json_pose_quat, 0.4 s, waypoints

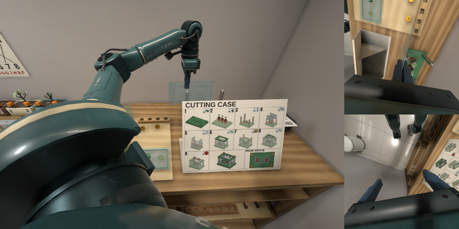R 329 -125 383, 0 0 -100, 0 100 0, 110. L 465 463 274, -1 0 -100, 56 83 0, 2. Base. Head 53 38. Camera 81 69 538, 47 62 -62, 80 -61 0
{"right": {"position": [0.329, -0.125, 0.383], "rotation": [0.000, 0.000, 1.000, 0.000], "gripper": 0.110}, "left": {"position": [0.465, 0.463, 0.274], "rotation": [0.004, -0.295, -0.956, 0.000], "gripper": 0.002}, "base": [0.000, 0.000, 0.000], "head": [0.920, 0.671]}

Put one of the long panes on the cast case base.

{"right": {"position": [0.329, -0.126, 0.383]}, "left": {"position": [0.580, 0.418, 0.273], "rotation": [0.000, -0.296, -0.955, -0.002], "gripper": 0.000}}
